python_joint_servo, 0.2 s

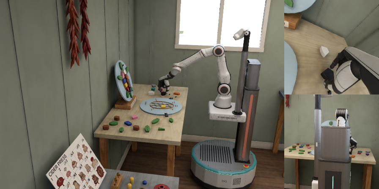R joints 4 7 116 -42 31 44, 632 -80 40, -1 0 -100, 87 -50 -1, 28, tips 22 32 176, 22 101 178, 9 61 104, -14 57 93, -30 56 84. Torso joints 377. Base. Camera 314 2678 1032, 18 -92 -35, -98 -19 1
arm.servo_j([0.075, 0.122, 2.027, -0.737, 0.548, 0.769])
arm.gripper.move(0.028)
arm.move_thumb(0.022, 0.032, 0.176)
arm.move_index(0.022, 0.101, 0.178)
arm.move_middle(0.009, 0.061, 0.104)
arm.move_ring(-0.014, 0.057, 0.093)
arm.move_little(-0.030, 0.056, 0.084)
torso.move(0.377)
base.move(0.000, 0.000, 0.000)

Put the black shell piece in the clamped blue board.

arm.servo_j([0.074, 0.128, 2.036, -0.757, 0.531, 0.800])
arm.gripper.move(0.031)
arm.move_thumb(0.021, 0.030, 0.177)
arm.move_index(0.021, 0.103, 0.178)
arm.move_middle(0.009, 0.062, 0.106)
arm.move_ring(-0.014, 0.057, 0.094)
arm.move_little(-0.030, 0.056, 0.085)
